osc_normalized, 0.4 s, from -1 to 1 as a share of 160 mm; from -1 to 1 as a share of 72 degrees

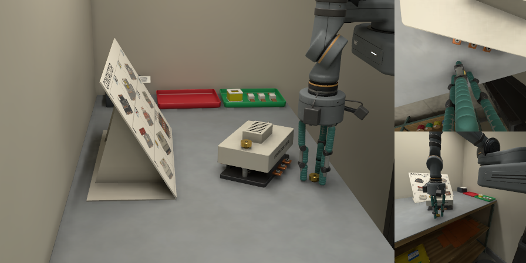R 339 284 867, 0 0 -100, 43 -90 0, 35. Base. Camera 722 1446 1427, -9 -93 -36, -100 9 1

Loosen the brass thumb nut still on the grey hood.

[0.007, -0.005, 0.312, -0.002, -0.001, -0.299, 0.44, 0.000, 0.000, 0.000]
